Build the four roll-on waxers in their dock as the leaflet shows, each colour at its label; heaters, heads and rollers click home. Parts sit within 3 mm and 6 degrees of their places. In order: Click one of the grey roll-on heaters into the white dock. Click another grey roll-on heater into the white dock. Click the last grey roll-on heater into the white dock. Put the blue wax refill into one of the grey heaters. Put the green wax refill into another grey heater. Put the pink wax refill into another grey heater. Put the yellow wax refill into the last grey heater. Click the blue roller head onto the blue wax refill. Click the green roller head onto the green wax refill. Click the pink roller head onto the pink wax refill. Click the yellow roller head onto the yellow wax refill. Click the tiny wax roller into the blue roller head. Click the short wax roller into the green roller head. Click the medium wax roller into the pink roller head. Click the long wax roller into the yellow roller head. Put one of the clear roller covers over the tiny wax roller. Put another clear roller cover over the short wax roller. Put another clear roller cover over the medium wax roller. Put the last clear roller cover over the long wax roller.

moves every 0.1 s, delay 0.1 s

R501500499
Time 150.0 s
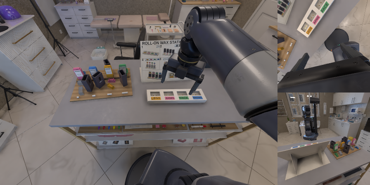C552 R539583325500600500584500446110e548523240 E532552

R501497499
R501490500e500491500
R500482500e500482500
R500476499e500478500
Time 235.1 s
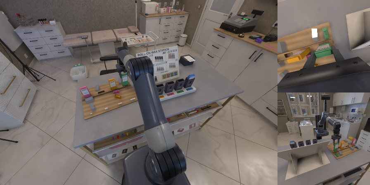C547 R472636428493599515591500542053e503561341 E482548

R534459495501501500500
R551468493
R560478492500501500500
R562483492499502500500
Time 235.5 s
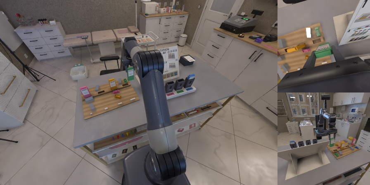C547 R490625426493598516591500541053e513551335 E482548

R564486492500502500500
R563489492500502500500
R563490492
R563490492500502499500
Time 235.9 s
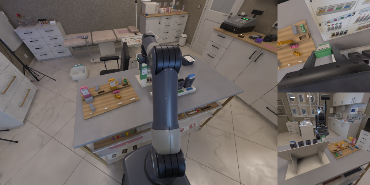C547 R518620423493599516592500538053e525545330 E482548

R564489491
R564488492500502500500
R563489492500502500500
R564490492
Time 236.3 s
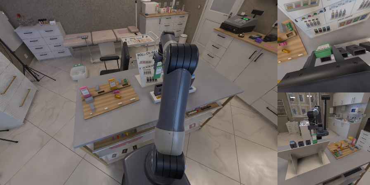C547 R545615419494599516594500535053e535544327 E482548

R562490492500502499500
R561491492
R557492492501502500500
R551494493
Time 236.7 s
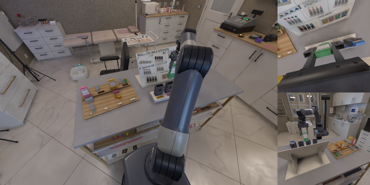C547 R572612416494598516594500533053e546546327 E482548

R542497494
R534500495500501499500
R520505497
R508509498
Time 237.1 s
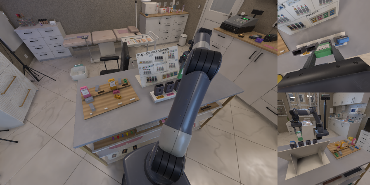C547 R586612414495598517595500532053e553549328 E482548

R501506499
hold
R499499499
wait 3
R499499499
hold
R499499499
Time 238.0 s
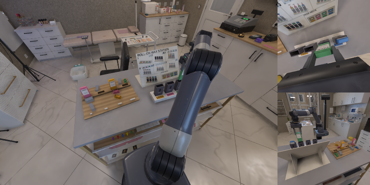C547 R586614414495598517595500532053e553549328 E482548

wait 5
R500503498
R500507498
R500508498
R500506499
